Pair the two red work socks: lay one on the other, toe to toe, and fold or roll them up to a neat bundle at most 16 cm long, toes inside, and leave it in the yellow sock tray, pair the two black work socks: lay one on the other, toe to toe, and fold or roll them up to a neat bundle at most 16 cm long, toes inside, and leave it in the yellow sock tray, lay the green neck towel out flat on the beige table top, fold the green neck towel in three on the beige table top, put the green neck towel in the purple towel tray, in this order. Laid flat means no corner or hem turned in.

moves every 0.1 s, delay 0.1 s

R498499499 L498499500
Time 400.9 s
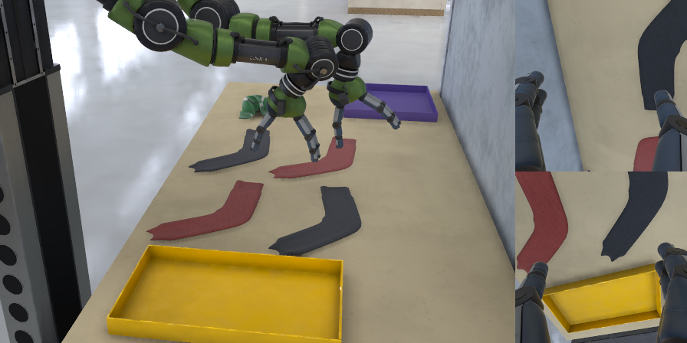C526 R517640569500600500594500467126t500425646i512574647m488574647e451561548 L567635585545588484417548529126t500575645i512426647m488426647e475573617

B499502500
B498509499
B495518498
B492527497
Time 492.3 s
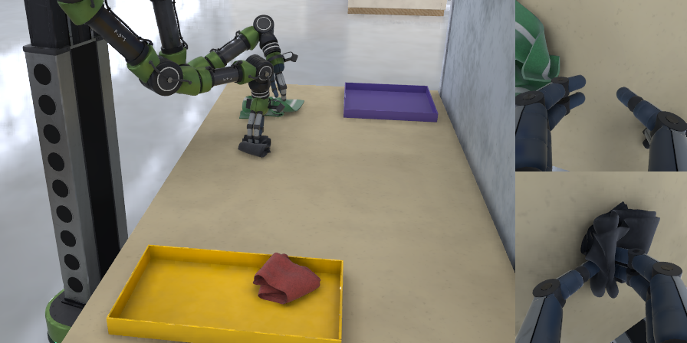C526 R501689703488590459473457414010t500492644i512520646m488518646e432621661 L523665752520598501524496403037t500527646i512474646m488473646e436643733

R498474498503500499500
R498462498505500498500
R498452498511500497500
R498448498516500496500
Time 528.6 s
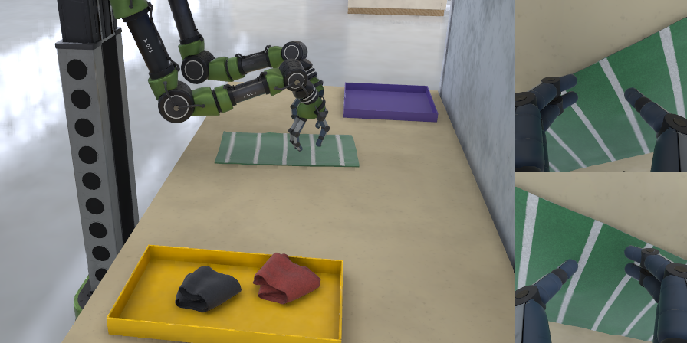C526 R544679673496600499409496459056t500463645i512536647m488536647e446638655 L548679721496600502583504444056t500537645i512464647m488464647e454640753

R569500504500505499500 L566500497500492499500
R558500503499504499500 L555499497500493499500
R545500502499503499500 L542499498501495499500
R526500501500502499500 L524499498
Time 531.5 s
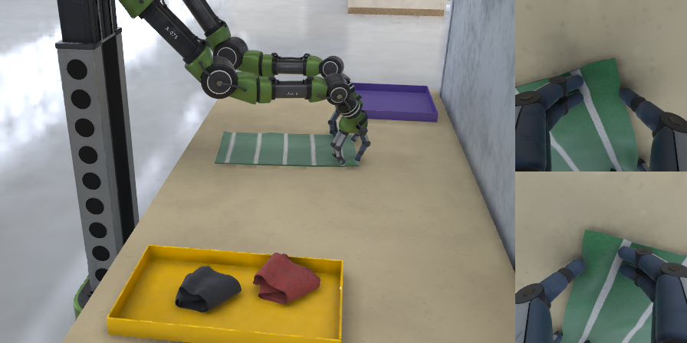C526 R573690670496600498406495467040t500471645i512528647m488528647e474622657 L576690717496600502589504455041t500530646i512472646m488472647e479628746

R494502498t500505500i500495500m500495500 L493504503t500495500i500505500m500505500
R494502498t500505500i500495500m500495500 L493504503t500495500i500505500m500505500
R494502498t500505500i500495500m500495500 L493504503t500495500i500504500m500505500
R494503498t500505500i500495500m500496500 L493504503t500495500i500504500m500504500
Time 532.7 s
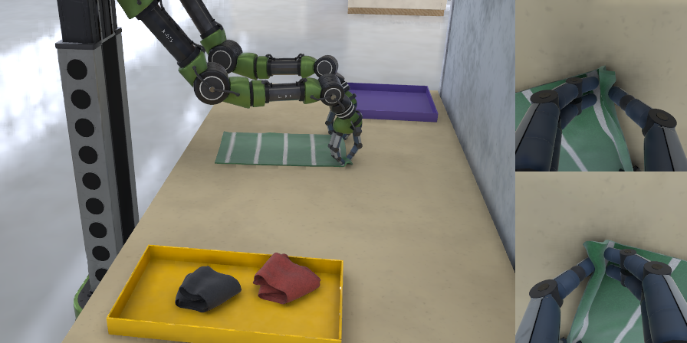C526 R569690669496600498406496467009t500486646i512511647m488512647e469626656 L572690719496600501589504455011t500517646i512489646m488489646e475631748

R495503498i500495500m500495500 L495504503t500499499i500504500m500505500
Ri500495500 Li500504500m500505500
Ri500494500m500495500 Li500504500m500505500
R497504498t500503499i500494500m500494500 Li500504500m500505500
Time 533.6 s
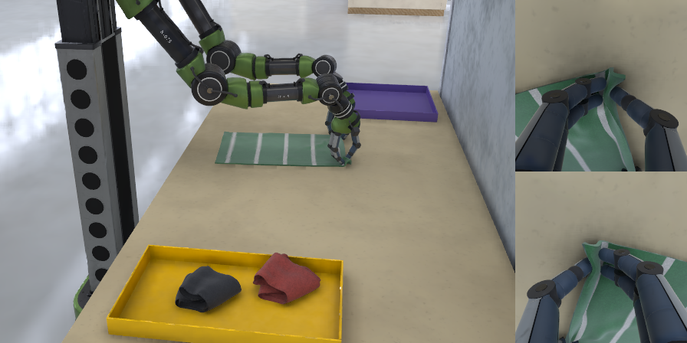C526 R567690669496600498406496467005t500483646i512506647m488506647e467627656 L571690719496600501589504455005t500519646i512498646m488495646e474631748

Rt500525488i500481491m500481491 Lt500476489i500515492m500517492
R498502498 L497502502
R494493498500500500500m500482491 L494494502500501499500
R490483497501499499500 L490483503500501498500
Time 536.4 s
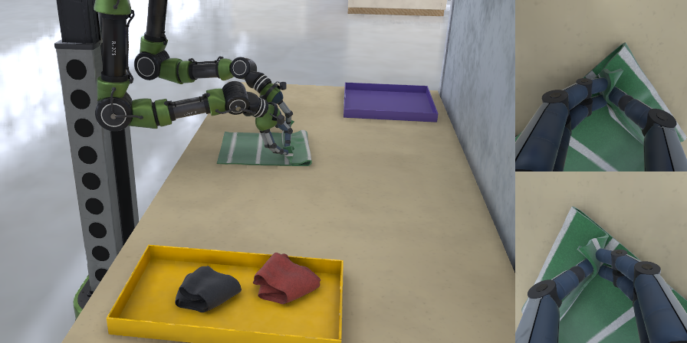C526 R522684671542591498428532438000t500486645i512502646m488503646e401643648 L525684724541591497563469429000t500515645i512499645m488501645e409641767

hold
hold
R499500496499500500500t500523488i500484491 Lt500479490i500513493m500511493
Rt500515493i500494496m500495496 Lt500487494i500503497m500502497
Rt500497498i500514500m500513500 Lt500504499i500484501m500483501
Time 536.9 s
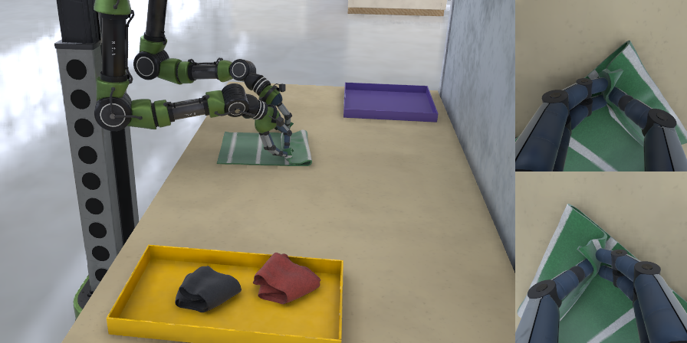C526 R521685671542591497429532438000t500485645i512502646m488503646e400643648 L524685724541591497563469429000t500515644i512499645m488501645e409641767

Rt500484500i500525501m500525501 Lt500515501i500478502m500475502
Rt500481501i500524501m500523501 Lt500518501i500471502m500475503
Ri500520500m500521500 Lm500478501
Rt500494501i500510500m500510500 Lt500506500i500488500m500488500
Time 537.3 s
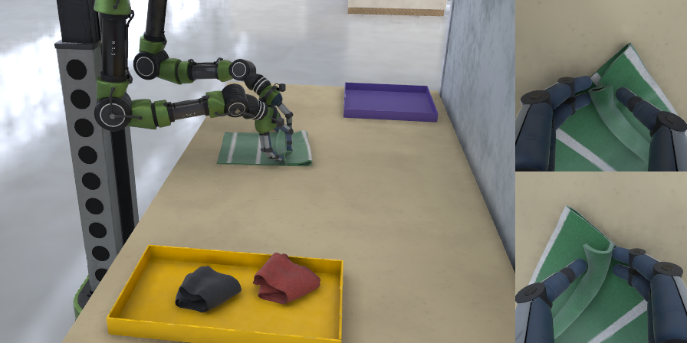C526 R521686670542591497428531437036t500471645i512524647m488524647e400643648 L525685725542591497563469429035t500529645i512476647m488478646e409641767

Rt500499500 Lt500501500i500496500
Lm500498500
hold
R498499500 L499499501
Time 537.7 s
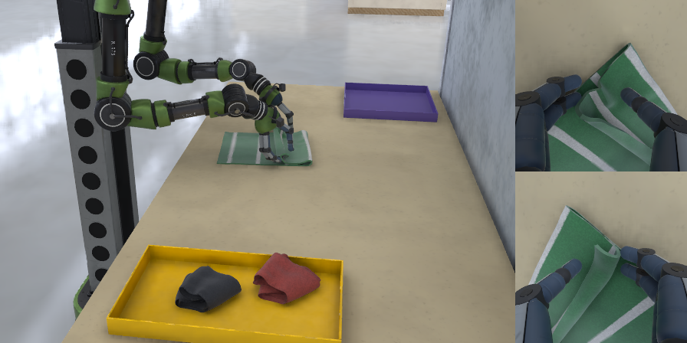C526 R521686670542591497428531437046t500468646i512531647m488531647e400643648 L525685725542591498563469429046t500532645i512469647m488469646e409641767

R497500499 L497500501
R495500498 L496500502
R494501498 L495501502
R494501498 L494501503
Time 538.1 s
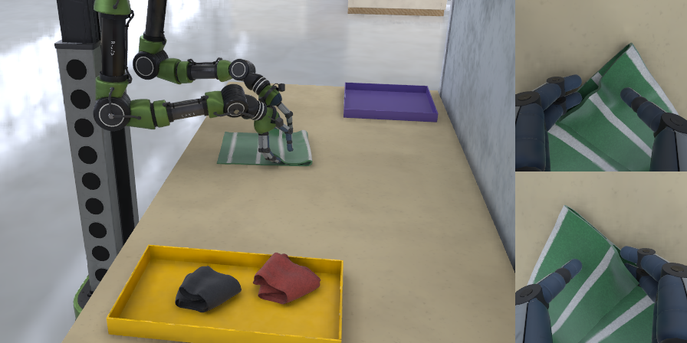C526 R521686670542591497428531437046t500468645i512531647m488531647e399642648 L524685725542591498563469429046t500532645i512469647m488469646e408641767

R494501498 L493501503
R494500497500499501500 L493501503501501501500
R493500497499497503500 L493500504501503503500
R492500496498495506500 L492500504502505506500
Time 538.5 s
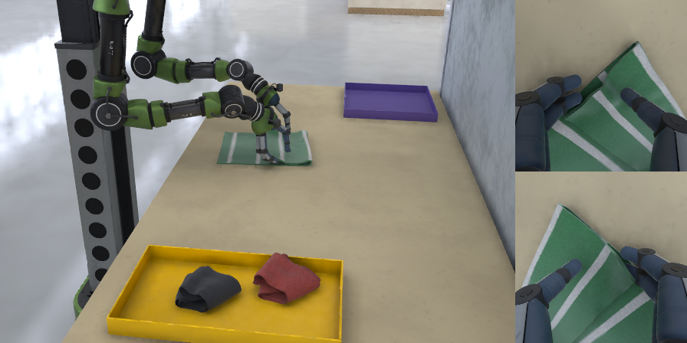C526 R519686669542591497429531437046t500468645i512531647m488531647e397642648 L522686726541591498563470429046t500532645i512469647m488469646e406640767

R490499496498493509500 L491499504503508509500
R489499496497491512500 L490498504504510511500
R488499496497490513500 L488498504504510513500
R487499497498491514500 L487499505503508514500
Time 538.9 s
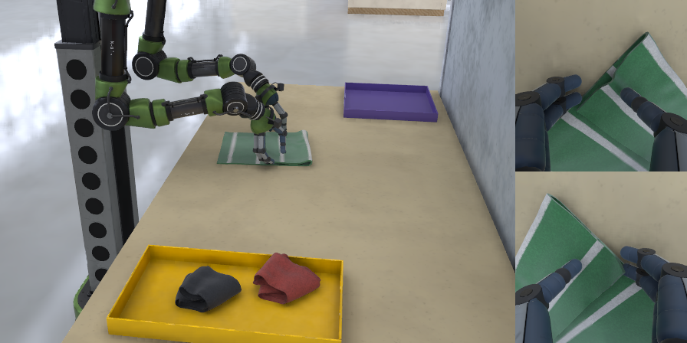C526 R515686668532595498432522430046t500468645i512531647m488531647e399642649 L519686728531595498559479422046t500532645i512469647m488469646e408641766

R484498497499494515500 L485498504502506515500
R483496498499497515500 L483497504502503514500
R483491498500499514500 L483491503501501513500
R488486499500501512500t500496500i500504500m500504500 L488486502501499512500t500505500i500496500m500495500
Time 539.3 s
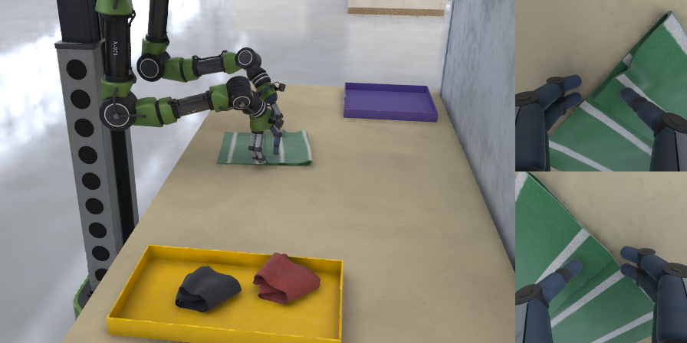C526 R510686667516599499434509425046t500468645i512531647m488531647e403643650 L514686729515599499556491418046t500532645i512469647m488469646e411642764

R501481501500505511500t500494500i500506500m500506500 L501481498501496511500t500507500i500494500m500493500
R516480505499509510500t500495500i500505500m500505500 L516480493502492510500t500506500
R536484509498515509500 L536484487503487509500
R552489511497520508500 L551489483503482508500
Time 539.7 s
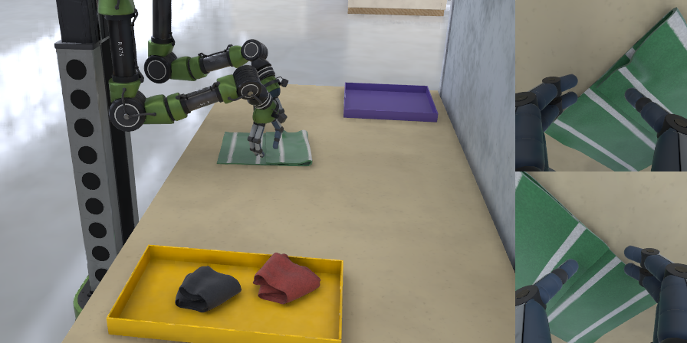C526 R511680668503600498429501430056t500463645i512536647m488536647e411644650 L514680728503600502561499421057t500538645i512464647m488463646e418643762

R561494513497523508500 L560494481504480508500
R562495513497523507500 L561495480504480507500
R553496512497520505500 L552496483504483505500
R540495509497515504500 L539496486503486504500
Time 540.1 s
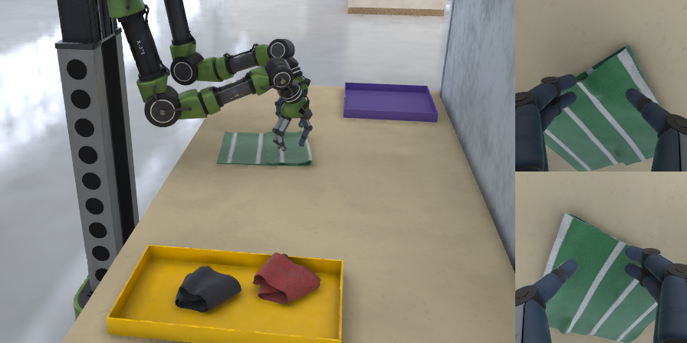C526 R531678671492600496414491451057t500463645i512536647m488536647e434641653 L534678722492600506577510437058t500538645i512463647m488463646e442643756

R523496506498509502500 L522497492
hold
L502499499500499499500
hold
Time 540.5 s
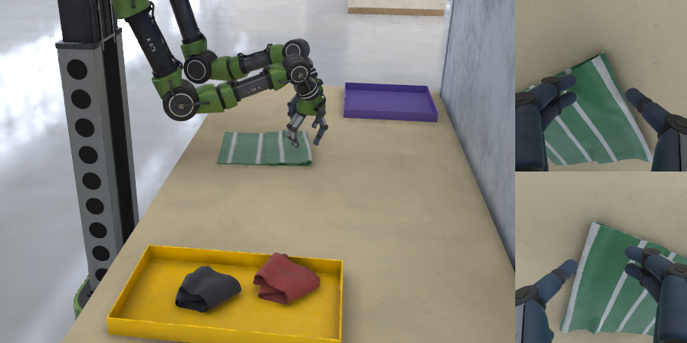C526 R539677673488599494409487460057t500463645i512536647m488536647e446638656 L542677719489599507582513445058t500538645i512463647m488463646e454640751

hold
hold
hold
R499509500500501500500 L497508500500499500500
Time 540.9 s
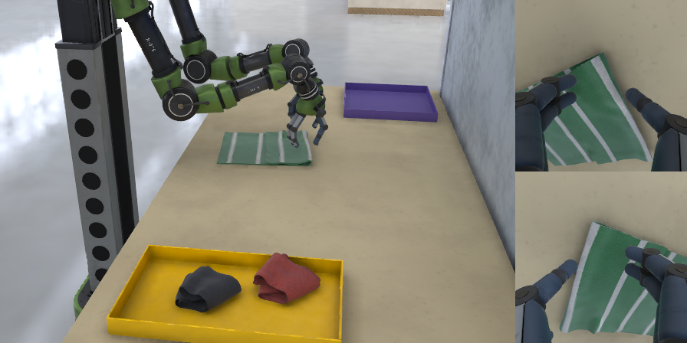C526 R539677673489599494409487460057t500463645i512536647m488536647e446638656 L542677719489599507582513445058t500538645i512463647m488463646e454640751

R498517501 L494516499
R497527502501502500500 L492526498500498500500
R497530502 L493529498
R498527502 L494527499
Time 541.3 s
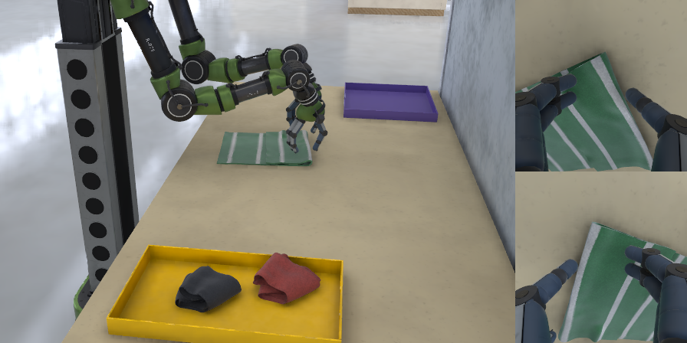C526 R539683673488599495409487462057t500463645i512536647m488536647e445638656 L541683718489599507583513446058t500538645i512463647m488463646e452640752

R499520501t500504500i500496500m500496500 L496520500t500496500i500504500m500504500
R498511500t500505500i500495500m500495500 L497512500t500495500i500505500m500505500
R497506499t500505500i500495500m500495500 L497506501i500505500
R495504498t500505500i500495500m500495500 L495503502t500495500i500505500m500505500
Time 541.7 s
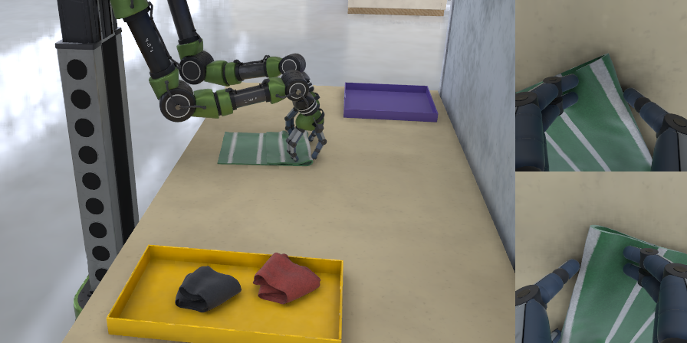C526 R539689674489599496408488462051t500465645i512533647m488533647e444638655 L540689718490599507584512447053t500536645i512466647m488466646e450641752

R494504498t500505500i500495500m500495500 L494503503i500505500m500505500
R494504497i500495500m500495500 L494503503t500495500i500505500
R493504497t500505500i500495500m500495500 L494503503t500496500i500505500m500504500
R493504497i500495500m500495500 L494503503t500496500i500505500m500504500
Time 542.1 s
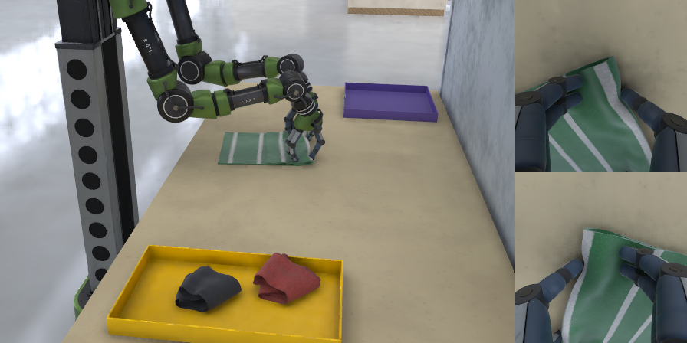C526 R538690673490599496408489462043t500469645i512529647m488529647e442639655 L538690719490599507584512446044t500532645i512471647m488470646e448641753

R493504497t500505500i500495500m500495500 L494503503t500496500i500505500m500504500
R493504497t500504500i500495500m500495500 L494503503t500496500i500505500m500504500
R493504497t500504500i500495500m500495500 L494503503i500505500m500504500
R493504497t500504500i500495500m500495500 L494503503t500496500i500505500m500504500
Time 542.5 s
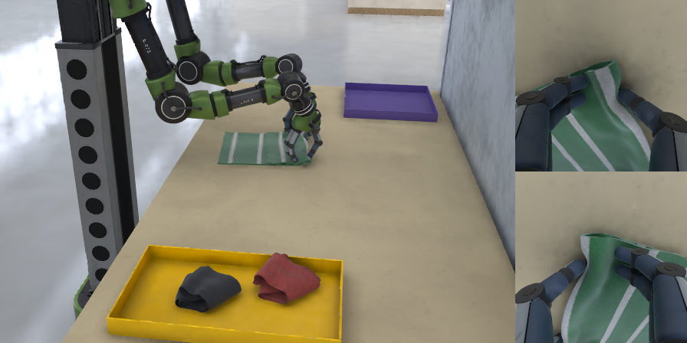C526 R536690673490599496408489462033t500473645i512523646m488523646e441639655 L537690719490599507584512446036t500529645i512477647m488475646e447642753

R494504497t500504500i500496500m500496500 L494503503i500505500m500504500
R494504497t500504500i500496500m500496500 L494503503t500496500i500505500
R494504497t500504501i500496501m500496501 L494503504t500496501m500503501
R493504497t500504501m500496501 L494503504i500504501m500503501
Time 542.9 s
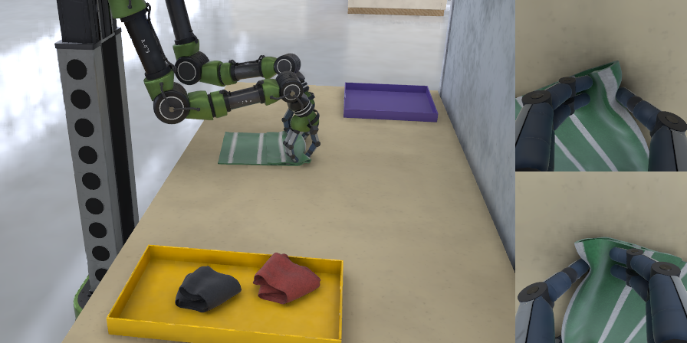C526 R535690672489599496408488462023t500477645i512518646m488517646e440640655 L536690720490599507584512446027t500526645i512482646m488480646e446642754

R493504497t500504501i500497501m500496501 L494503504t500496501i500504501m500503501
R493504497t500505500i500496501m500496501 L493504503t500495500i500504500m500504500
R493505497t500506500i500496501m500496501 L493504503t500494500i500505500m500504501
R493505497t500506500i500497501m500496501 L493504504t500494500i500505500m500504501
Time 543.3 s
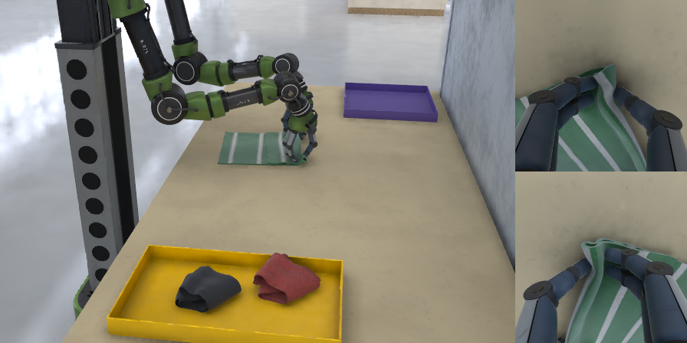C526 R533690672489599496408489462014t500481646i512512646m488512646e438640654 L535690721490599507584512446019t500522646i512487646m488485646e445642754

R494505497t500507499i500496500m500495500 L494504504t500497500
R494506497t500502499i500496500m500495500 L494505504t500499499i500505500m500505500
R494506497i500496501m500494500 Li500505500m500505500
Ri500496501m500499500 Lm500505500
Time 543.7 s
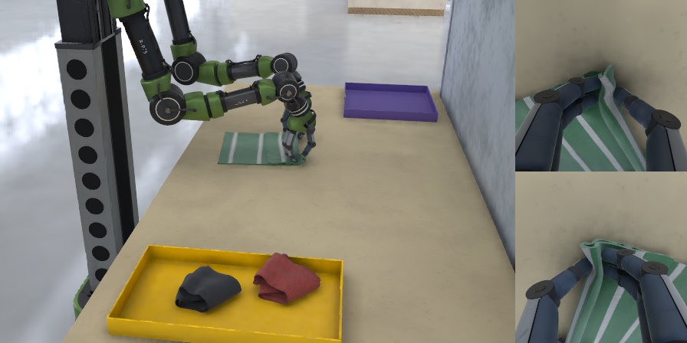C526 R532689671490599496408489462010t500481647i512508646m488508647e437640654 L533689722490599506584512446015t500523646i512492646m488490646e443642755

R496506497i500496501 Lt500498499i500505500m500505500
Rt500504499i500495500 L497505502t500498499i500505500m500505500
Rt500508497i500497499m500496499 Lt500498499i500505500m500501500
Rt500517493i500491495m500489496 Lt500494499i500503499m500503499
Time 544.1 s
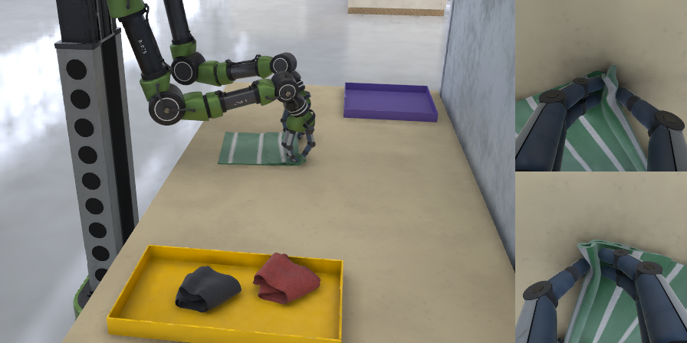C526 R532689671490599496408489462010t500478647i512505647m488507646e437641654 L533689722490599507584512446014t500526646i512495647m488493647e443642755

Rt500525488i500485491m500483492 Lt500484495i500508496m500509496
Rt500526487i500484491m500483491 Lt500476491i500514492m500515493
R497503498500500500500t500525489i500485493 L498503502500500500500t500475489i500515491m500517491
R494495498501500498500 L495494503499500498500
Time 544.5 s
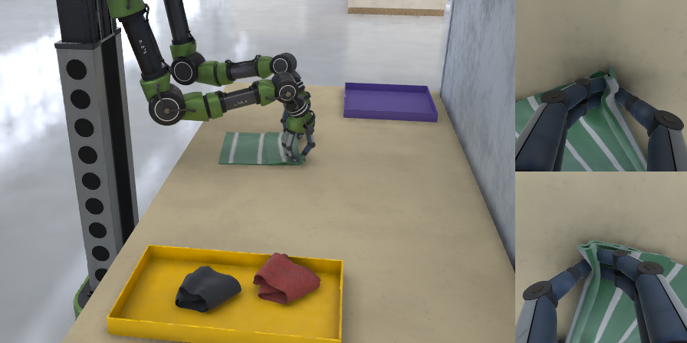C526 R532690671489599496408488462004t500482645i512503644m488503645e437641654 L533690722490599506583512446008t500522645i512499645m488495645e443642755

R489484497502499495500 L490484505497501495500i500512494m500515493
R481471496503498492500m500486493 L483470506496502493500t500478491
R475461495503497491500 L476461506495502492500
R473461495502496493500 L474461506497503493500
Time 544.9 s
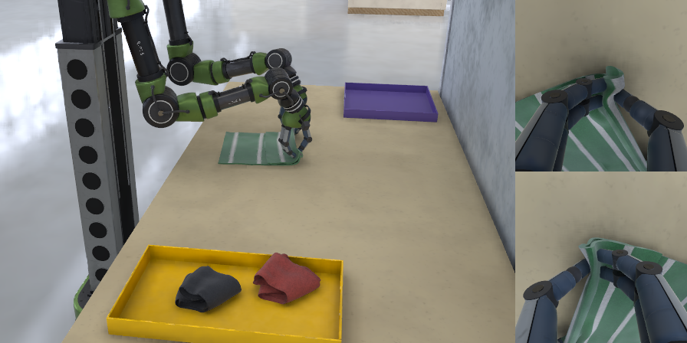C526 R528684671495600499408495460003t500482645i512503645m488502644e432642653 L530684722495600502583506445005t500521644i512500644m488498644e438643757

R476469495501496495500 L477469506498503495500
R484481496 L486481505
hold
L498497504
